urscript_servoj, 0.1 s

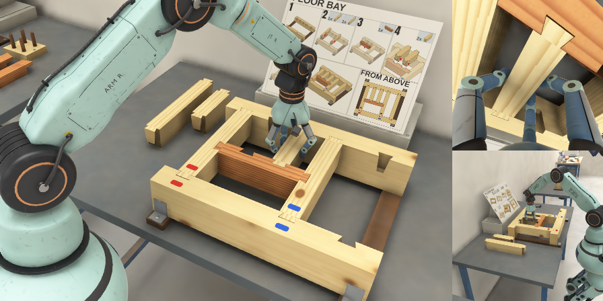R joints 25 41 83 1 49 -116, 510 -264 107, 0 -5 -100, 0 100 -5, 42, tips 0 -40 147, 16 17 143, -17 17 143. Torso joints 281. Base. Camera -373 -542 823, 69 36 -62, 48 -88 3
servoj([0.4444, 0.7113, 1.4419, 0.0120, 0.8483, -2.0210])
rq_move(180)
set_thumb([0.000, -0.040, 0.147])
set_index([0.016, 0.017, 0.143])
set_middle([-0.017, 0.017, 0.143])
set_torso([0.281])
set_base([0.000, 0.000, 0.0000])

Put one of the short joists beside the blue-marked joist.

servoj([0.4450, 0.7134, 1.4406, 0.0154, 0.8501, -2.0238])
rq_move(116)
set_thumb([0.000, -0.049, 0.147])
set_index([0.041, 0.027, 0.147])
set_middle([-0.042, 0.025, 0.147])
